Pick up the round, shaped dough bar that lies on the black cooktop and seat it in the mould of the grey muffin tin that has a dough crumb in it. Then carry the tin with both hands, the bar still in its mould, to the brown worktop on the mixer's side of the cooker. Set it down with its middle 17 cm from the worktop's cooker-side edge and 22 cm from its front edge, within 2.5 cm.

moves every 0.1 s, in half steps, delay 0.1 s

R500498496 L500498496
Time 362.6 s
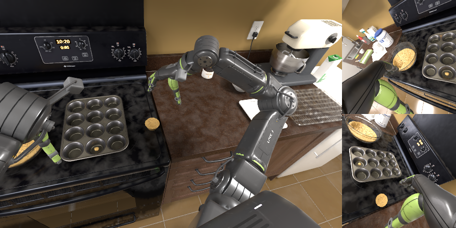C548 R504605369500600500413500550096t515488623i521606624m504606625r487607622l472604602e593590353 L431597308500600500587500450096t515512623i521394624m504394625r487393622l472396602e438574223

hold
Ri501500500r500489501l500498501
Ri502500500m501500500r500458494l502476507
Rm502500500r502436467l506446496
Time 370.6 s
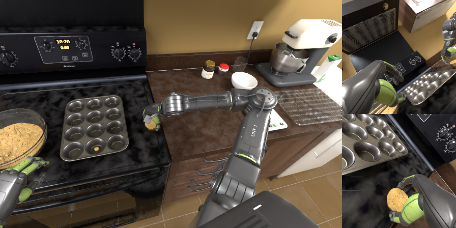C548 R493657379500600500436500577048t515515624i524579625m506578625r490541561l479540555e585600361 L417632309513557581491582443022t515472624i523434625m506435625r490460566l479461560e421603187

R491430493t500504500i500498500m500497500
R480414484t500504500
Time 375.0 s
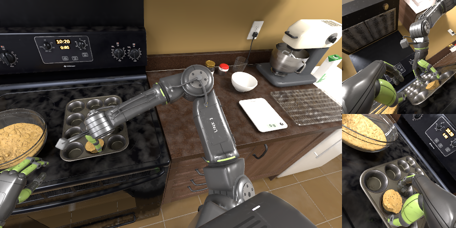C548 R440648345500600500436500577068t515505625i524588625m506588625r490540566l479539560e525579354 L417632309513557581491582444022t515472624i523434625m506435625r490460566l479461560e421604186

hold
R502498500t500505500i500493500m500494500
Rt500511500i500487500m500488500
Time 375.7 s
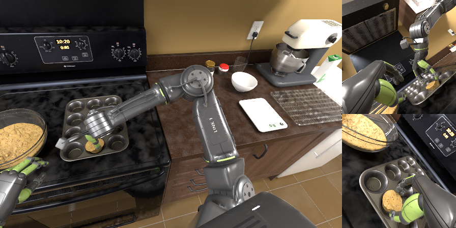C548 R440649346500600500436500577041t515517625i524572625m506574626r490540566l479539560e525580355 L416632309513557581491582444022t515472624i523434625m506435625r490460566l479461560e421604186

R502504500t500510500i500495500m500494500
R502508498t500502499m500498499
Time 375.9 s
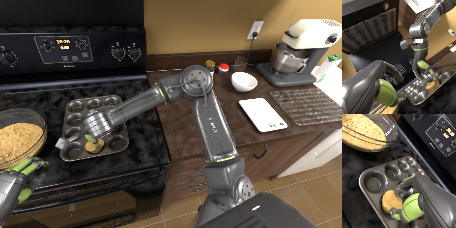C548 R439649346500600500436500577029t515523625i524568625m506566626r490540566l479539560e525580355 L416632309513557581491582444022t515472624i523434625m506435625r490460566l479461560e421604186

R502510498t500503499i500495500m500497499r500501498l500500498
R502510498t500502500i500499500m500498500r499500500l501500500
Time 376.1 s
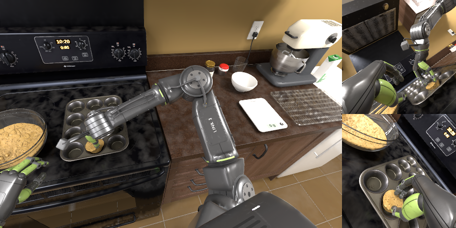C548 R439650346500600500436500577025t515526624i524566625m506565625r490540566l479539560e524580355 L417632309513557581491582444022t515472624i523434625m506435625r490460566l479461560e421604186

R502510500t500506500i500499500m500497500r500501498l500500499
R502510500t500503500i500501500m500501500r500500501l500500501
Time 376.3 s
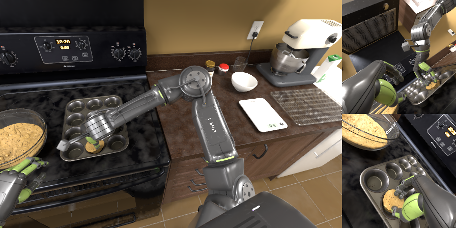C548 R439651346500600500436500577023t515526624i524564625m506564625r490540565l479539559e524580355 L417632309513557581491582444022t515472624i523434625m506435625r490460566l479461560e421604186

Rt501504499i500497500m500498500
Rr500500499l500500499
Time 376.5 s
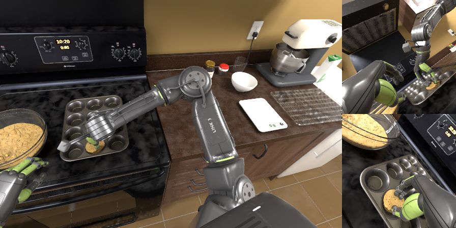C548 R440652346500600500436500577021t515527625i524564625m506563625r490540565l478539559e524581355 L417632309513557581491582444022t515472624i523434625m506435625r490460566l479461560e421604186

Rr500500497l501500498
Rt500502500
R502500500
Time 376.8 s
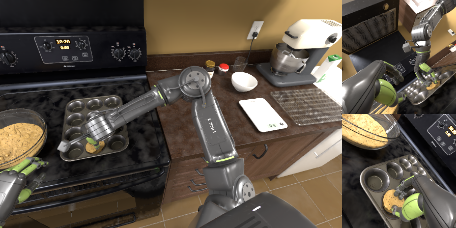C548 R439652346500600500436500577019t515528624i524563625m506562625r490540565l478539559e524581355 L417632309513557581491582444022t515472624i523434625m506435625r490460566l479461560e421604186

R502486500e504502504
R502466500t500502500r500500501
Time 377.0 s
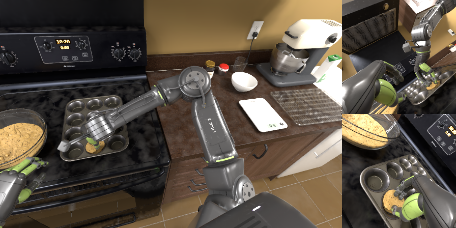C548 R439652346500600500436500577019t515528624i524562625m506562625r490540563l479539557e524581355 L416632309513557581491582444022t515472624i523434625m506435625r490460566l479461560e421604186

R505446509498508504500t500501500i500501500m500501500l500500501 L502498500
R510438517493516507500t500498500i500503500m500504500r500500502l500500502
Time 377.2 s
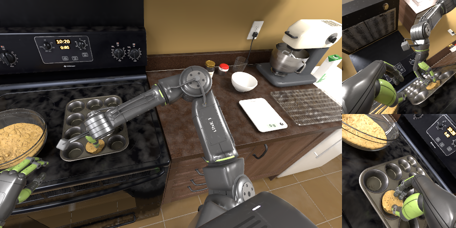C548 R439649346500600500436500577017t515529624i524562625m506561625r490540563l479539557e525580355 L416632309513557581491582444022t515472624i523434625m506435625r490460566l479461560e421603186

R515460528491524509500i500505500m500505500r500500502
R516488536491530509500r500500502 L504498500
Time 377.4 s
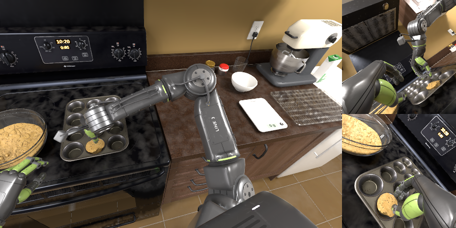C548 R440643348498600498440500580018t515529624i524563625m506563625r490540564l479539558e528578355 L416632309513557581491582444022t515472624i523434625m506435625r490460566l479461560e421603187

R518502538489534509500t500499500l500500501
R516502536489534511500m500501500
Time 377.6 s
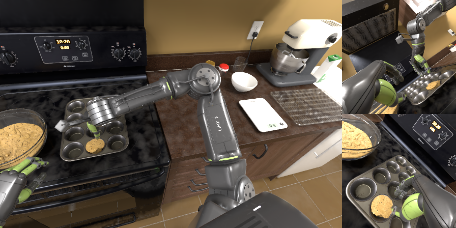C548 R442641352494600495450501586023t515527624i524566625m506566625r490540565l479539559e530579356 L417632309513557581491582444022t515472624i523434625m506435625r490460566l479461560e421604187

R517502534491534511500 L500498500
R519502534491534511500
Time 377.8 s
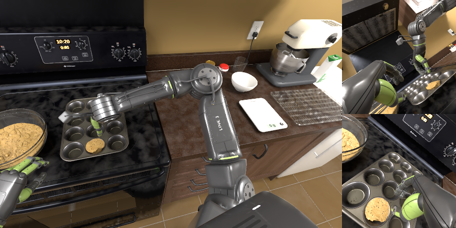C548 R443642356489599491461504592024t515527624i524567625m506566625r490540566l479539560e532579357 L417632309513557581491582444022t515472624i523434625m506435625r490460566l479461560e421604187

R519500532489534511500
R517500532489534511500e515514512 L502498500
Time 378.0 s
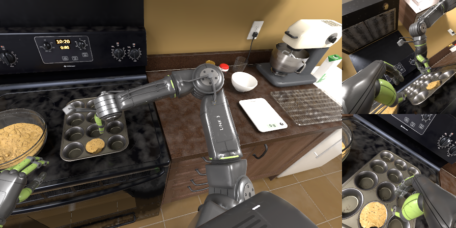C548 R445642359483598489473506596024t515527624i524567625m506567625r490540566l479539560e534580358 L416632310513557581491582444022t515472624i523434625m506435625r490460566l479461560e421604187

R515502530491532511500
R515502530491534511500
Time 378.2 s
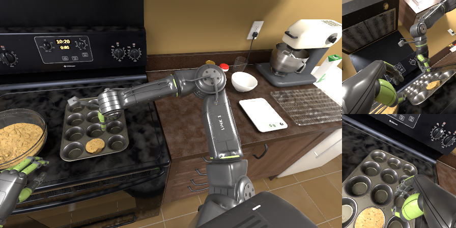C548 R446642363477597488486509599024t515527624i524567625m506567625r490540566l479539560e536581359 L416632310513557581491582444022t515472624i523434625m506435625r490460566l479461560e421604187

R517500530489534511500 L502498500
R517502530489532511500
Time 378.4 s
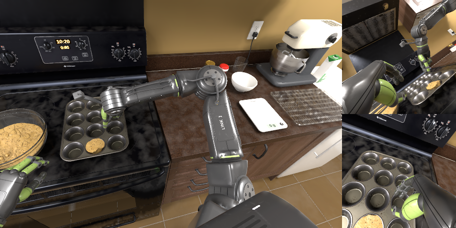C548 R448643367472595487498513599024t515527624i524567625m506567625r490540566l479539560e537582360 L416632310513557581491582443022t515472624i523434625m506435625r490460566l479461560e421604187

R517502530489532511500
R515502530489534511500
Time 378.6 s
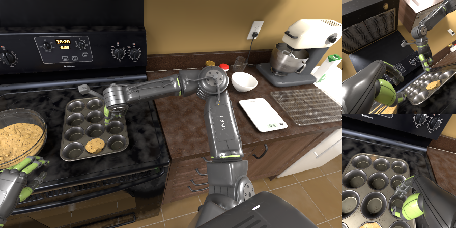C548 R449643370466593487510517598024t515527624i524567625m506567625r490540566l479539560e539583361 L417632310513557581491582444022t515472624i523434625m506435625r490460566l479461560e421604187

R515502530491534511500
R515502528491532511500
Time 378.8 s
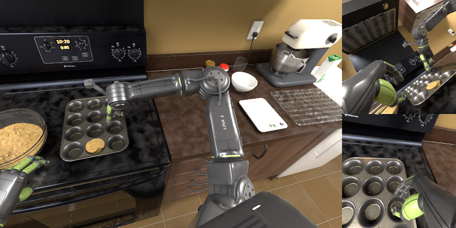C548 R450643374460591487522523595024t515527624i524567625m506567625r490540566l479539560e540584362 L417632310513557581491582444022t515472624i523434625m506435625r490460566l479461560e421604187

R517502528489534511500 L502500500
R517502530489534511500
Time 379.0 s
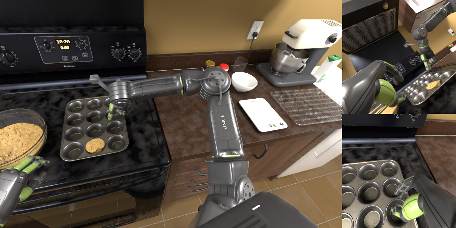C548 R452644377455588490532527591024t515527624i524567625m506567625r490540566l479539560e541585363 L417632310513557581491582444022t515472624i523434625m506435625r490460566l479461560e421604187

R515502530491532511500
R517502530489532511500
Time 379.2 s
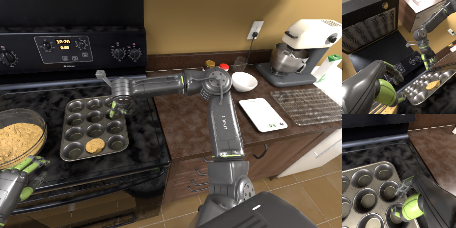C548 R453644381450586492542533584024t515527624i524567625m506567625r490540566l479539560e543586363 L417632310513557581491582444022t515472624i523434625m506435625r490460566l479461560e420604188

R517502530489534511500e507516509 L500498498
R517502532491534509500
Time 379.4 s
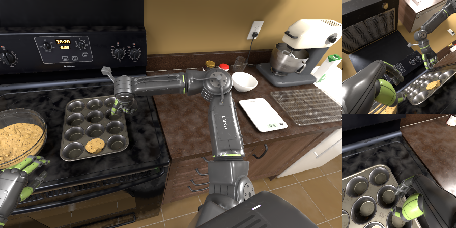C548 R455645384445583495551538577024t515527624i524567625m506567625r490540566l479539560e544587364 L417632310513557581491582444022t515472624i523434625m506435625r490460566l479461560e420604188

R517502530491532509500
R515500528491528509500
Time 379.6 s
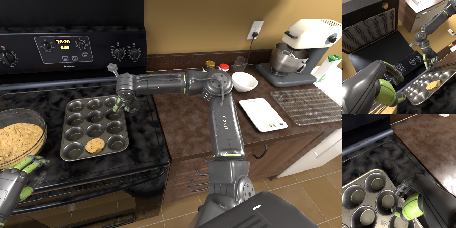C548 R456645388442581499559543568024t515527624i524567625m506567625r490540566l479539560e545589365 L417632310513557581491582444022t515472624i523434625m506435625r490460566l479461560e420604188

R512500521493522507500
R507500513495514506500
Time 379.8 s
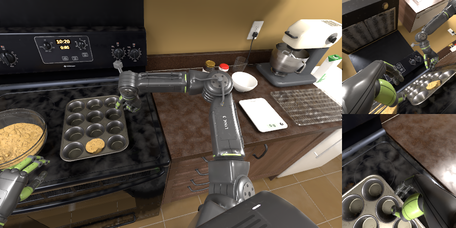C548 R458645392439579502564548560024t515527624i524567625m506567625r490540566l479539560e546590365 L416632311513557581491582443022t515472624i523434625m506435625r490460566l479461560e420604188

R504498504 L500498498
R502498500500502500500
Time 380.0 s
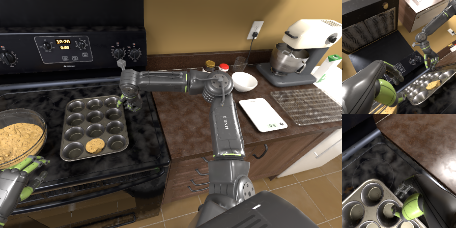C548 R458645394437578505567550555024t515527624i524567625m506567625r490540566l479539560e546590366 L417632311513557581491582443022t515472624i523434625m506435625r490460566l479461560e420604188

hold
hold
